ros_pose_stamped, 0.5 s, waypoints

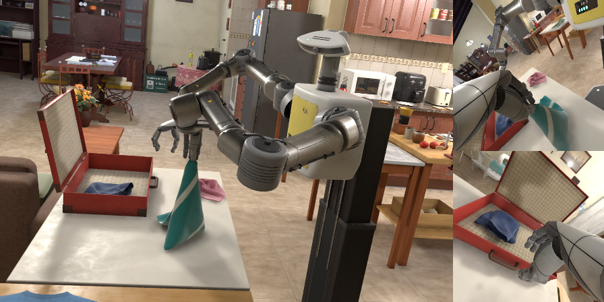R 532 -456 203, 5 -1 -100, 98 -19 5, 48, tips 13 18 134, 25 83 135, 7 83 135, -11 83 131. L 490 21 325, -5 -15 -99, 31 94 -15, 0, tips 18 -47 132, 25 -63 135, 7 -62 134, -11 -58 131. Base. Camera 719 1344 762, -24 -93 -29, -97 21 11
right_pose: {position: {x: 0.5320, y: -0.4559, z: 0.2025}, orientation: {x: 0.772, y: 0.635, z: 0.015, w: 0.021}}
right_gripper: {position: 0.0485}
right_thumb: {thumb_x: 0.0133, thumb_y: 0.0184, thumb_z: 0.1344}
right_index: {index_x: 0.0251, index_y: 0.0832, index_z: 0.1352}
right_middle: {middle_x: 0.0066, middle_y: 0.0829, middle_z: 0.1353}
right_ring: {ring_x: -0.0113, ring_y: 0.0834, ring_z: 0.1312}
left_pose: {position: {x: 0.4900, y: 0.0210, z: 0.3251}, orientation: {x: -0.158, y: -0.984, z: 0.076, w: 0.012}}
left_gripper: {position: 0.0000}
left_thumb: {thumb_x: 0.0181, thumb_y: -0.0468, thumb_z: 0.1323}
left_index: {index_x: 0.0247, index_y: -0.0626, index_z: 0.1349}
left_middle: {middle_x: 0.0066, middle_y: -0.0623, middle_z: 0.1343}
left_ring: {ring_x: -0.0112, ring_y: -0.0579, ring_z: 0.1313}
base: {forward: 0.0000, left: 0.0000, turn_left: 0.000}

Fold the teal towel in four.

right_pose: {position: {x: 0.5319, y: -0.4561, z: 0.2026}, orientation: {x: 0.772, y: 0.635, z: 0.015, w: 0.021}}
right_thumb: {thumb_x: 0.0129, thumb_y: 0.0182, thumb_z: 0.1344}
right_middle: {middle_x: 0.0066, middle_y: 0.0824, middle_z: 0.1352}
right_ring: {ring_x: -0.0113, ring_y: 0.0830, ring_z: 0.1312}
left_pose: {position: {x: 0.4844, y: 0.0744, z: 0.2715}, orientation: {x: -0.177, y: -0.980, z: 0.088, w: 0.016}}
left_gripper: {position: 0.0001}
left_thumb: {thumb_x: 0.0180, thumb_y: -0.0563, thumb_z: 0.1286}
left_index: {index_x: 0.0235, index_y: -0.0543, index_z: 0.1318}
left_middle: {middle_x: 0.0064, middle_y: -0.0588, middle_z: 0.1327}
base: {forward: 0.0002, left: 0.0000, turn_left: 0.000}
